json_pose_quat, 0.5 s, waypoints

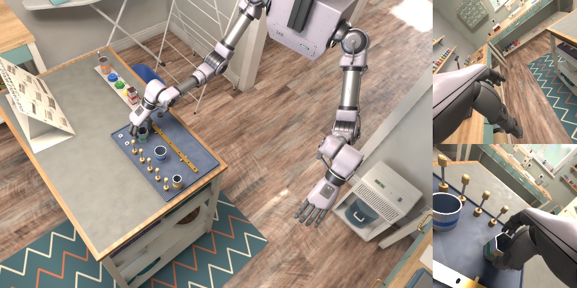R 651 -348 77, 0 0 -100, 99 -16 0, 56, tips 15 11 124, 24 82 125, 5 82 125, -11 40 66, -27 37 59. L 592 425 292, 0 0 -100, -100 0 0, 96, tips 15 12 123, 26 -105 124, 5 -106 125, -16 -106 122, -40 -102 103. Base. Camera 1203 394 1292, -49 -30 -82, -62 78 9
{"right": {"position": [0.651, -0.348, 0.077], "rotation": [0.000, -0.762, -0.647, 0.000], "gripper": 0.056, "thumb": [0.015, 0.011, 0.124], "index": [0.024, 0.082, 0.125], "middle": [0.005, 0.082, 0.125], "ring": [-0.011, 0.040, 0.066], "little": [-0.027, 0.037, 0.059]}, "left": {"position": [0.592, 0.425, 0.292], "rotation": [0.000, -0.707, 0.707, 0.000], "gripper": 0.096, "thumb": [0.015, 0.012, 0.123], "index": [0.026, -0.105, 0.124], "middle": [0.005, -0.106, 0.125], "ring": [-0.016, -0.106, 0.122], "little": [-0.040, -0.102, 0.103]}, "base": [0.000, 0.000, 0.000]}

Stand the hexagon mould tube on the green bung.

{"right": {"position": [0.651, -0.349, 0.077], "gripper": 0.041, "thumb": [0.015, 0.019, 0.124], "index": [0.023, 0.074, 0.125], "middle": [0.005, 0.075, 0.125], "little": [-0.027, 0.037, 0.060]}, "left": {"position": [0.592, 0.425, 0.293]}}
